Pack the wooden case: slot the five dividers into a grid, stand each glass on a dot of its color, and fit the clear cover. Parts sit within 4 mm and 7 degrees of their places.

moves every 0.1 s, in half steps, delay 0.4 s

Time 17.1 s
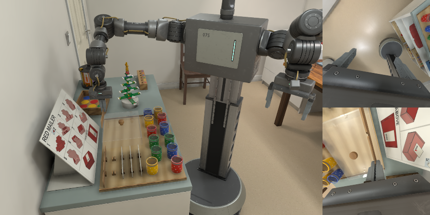C531 R423670519500600499401500487002e427574572 L610618428500600500425500566110e669537438

R449500610500504500500
R443498604
R437500602
R433500597500502500500
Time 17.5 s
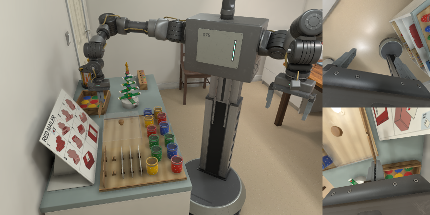C531 R416670541500600498401500489002e428577594 L610618428500600500425500566110e669537438

R429500597
R425500592500504500500
R422502592
R422506590501504503500
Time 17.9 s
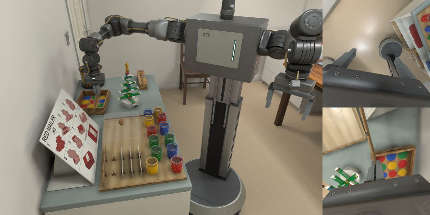C531 R404670562500600498400500490002e432582611 L610618428500600500425500566110e669537438

R425516585
R439542567
R456564545
R475564524
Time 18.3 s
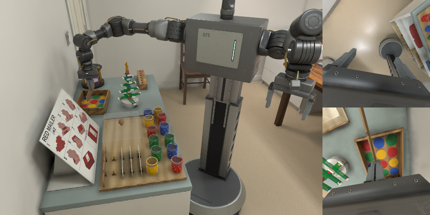C531 R389670580501600497400501492002e435584617 L610618428500600500425500566110e669537438

R490548508
R498522499
hold
R500500500
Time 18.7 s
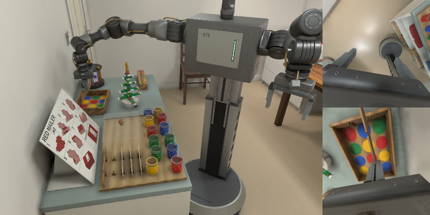C531 R378679593500600497400500494002e433585613 L610618428500600500425500566110e669537438

hold
hold
R501502498
R503506499
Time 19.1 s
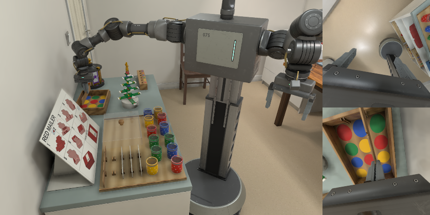C531 R378684594500600497400499493002e432586610 L610618428500600500425500566110e669537438

R503510502
R503512502
R500510500
R500510500
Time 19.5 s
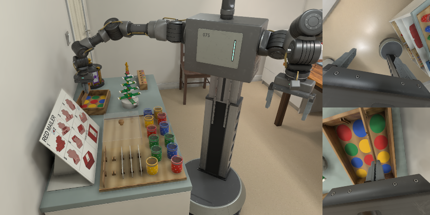C531 R378684593500600497400500493002e432586610 L610618427500600500425500566110e669537438

R500510500
R501508503501500498500
R499506504503500499500
R499504504504500501500e501510496
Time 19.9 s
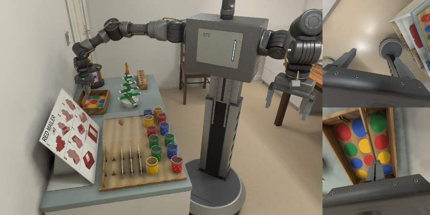C531 R378686594500600497400500493002e432587610 L610618428500600500425500566110e669537438

R500506500504500501500
R500510500
R499512497502500501500
R500510500
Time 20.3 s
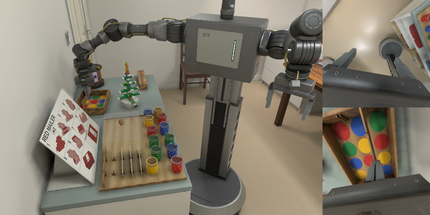C531 R378688594500600499400500493002e431588608 L610618428500600500425500566110e669537438

R501510498
R500510500
R500512500
R500510500
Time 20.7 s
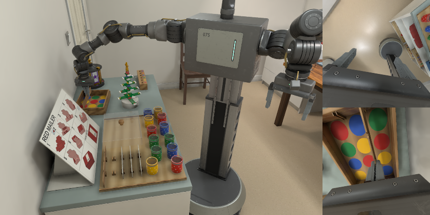C531 R378690594500600501400500494002e431589607 L610618428500600500425500566110e669537438

R500510500
R500510500
R500512500
R500512500
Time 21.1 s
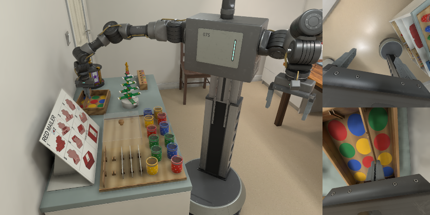C531 R378692594500600501400500494002e431590606 L610618428500600500425500566110e669537438

R500510500
R500510500
R501510498
R501512498
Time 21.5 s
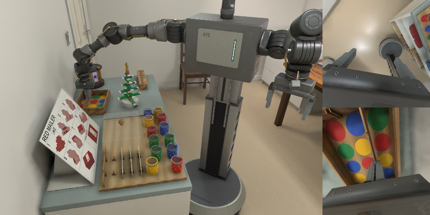C531 R378694594500600501400500494002e430591605 L610618428500600500425500566110e669537438

R500510500500500500514
R500506500
R500502500
hold
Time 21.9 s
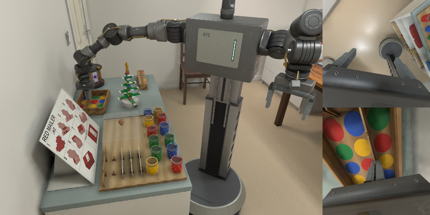C531 R378697594500600501400500494002e430592604 L610618428500600500425500566110e669537438

hold
hold
R500486500
R500470500
R500446500
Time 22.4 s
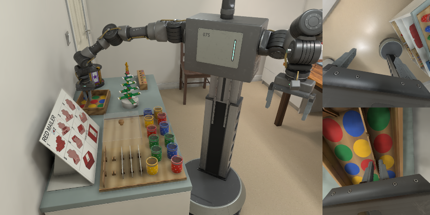C531 R378698594500600501400500494016e430593604 L610618428500600500425500566110e669537438

R502426497
R513412484
R527412463501500498508
R543436435501498498500
R556466415
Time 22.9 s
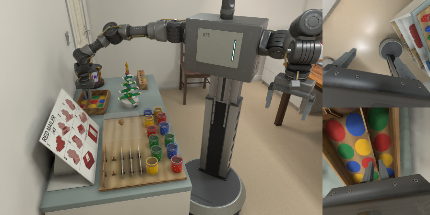C531 R378692594500600501400500494016e431591606 L610618428500600500425500566110e669537438

R565488402500496500500
R567498398
R567500398498496499500
R566500400
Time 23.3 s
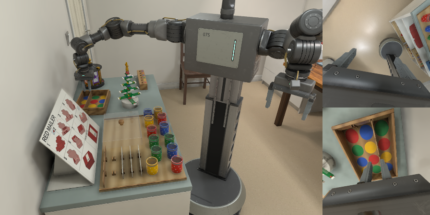C531 R382676587500600501400500493024e433585613 L610618428500600500425500566110e669537437

R567500395e482490447 Le502500501
R564500396501498498500
R559498393500496500500
R559500393
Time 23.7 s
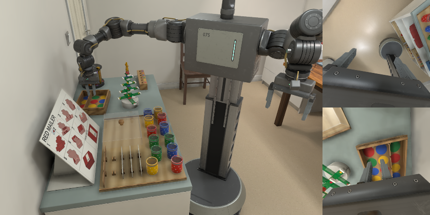C531 R395675568499600501400499491024e432585611 L610618428500600500425500566110e669537438

R553502391498496499500
R550500392
R545500388
R542500389498498499500
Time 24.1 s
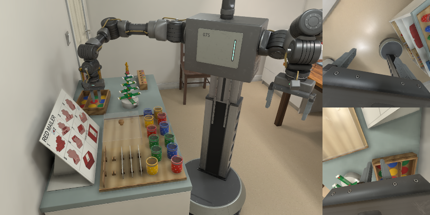C531 R408675547499600501401500489024e428583599 L610618428500600500425500566110e669537438

R537500386500496500500e506494389
R536500384500496500500
R531498384
R531500384498498499500e526494388
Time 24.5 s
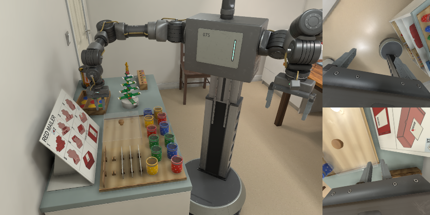C531 R418675526500600501401500488024e426583581 L610618428500600500425500566110e669536438

R527500383498496499500e536488384
R525500382e541492383
R525500382
R525502382500498500500
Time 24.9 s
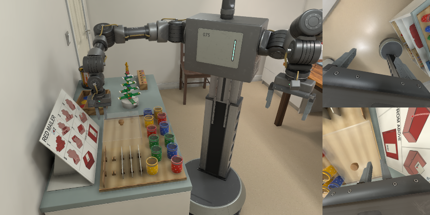C531 R425675503500600501401500486024e428583558 L610618427500600500425500566110e669536438

R523516393499496502500
R520528408
R511536443
R503532473
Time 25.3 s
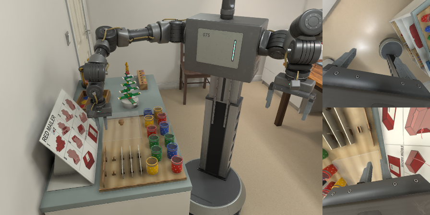C531 R430675480501600500401501484024e436582535 L610618427500600500425500566110e669536438

R499520494
hold
hold
hold
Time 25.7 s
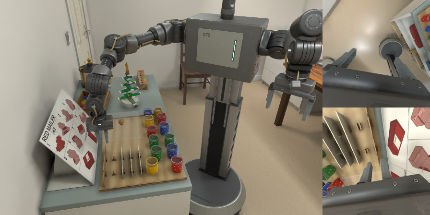C531 R434680461500600500402500482024e449587516 L610618427500600500425500566110e669536438

hold
R500500500
R500502500
R499510502
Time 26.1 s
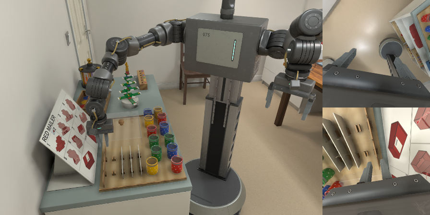C531 R434682461500600500402500482024e450589515 L610618428500600500425500566110e669536438

R498520499
R497536498
R498548496
R498556499
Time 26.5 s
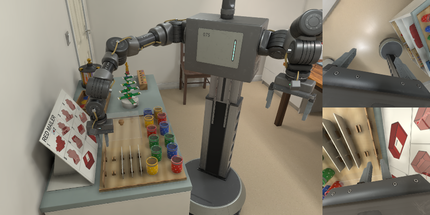C531 R434683460500600500402500482024e450590515 L610618427500600500425500566110e669536438

R498554499500500500490
R500546500
R500532500
R501516498
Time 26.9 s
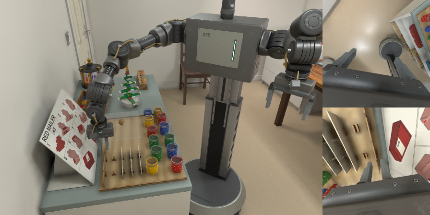C531 R434689460500600500402500482024e453594513 L610618428500600500425500566110e669536438

hold
R500500500
R500498500500500500486
R500500500
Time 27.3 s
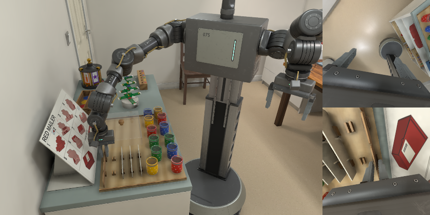C531 R434698460500600500402500482014e457601510 L610618427500600500425500566110e669536438

hold
hold
hold
hold
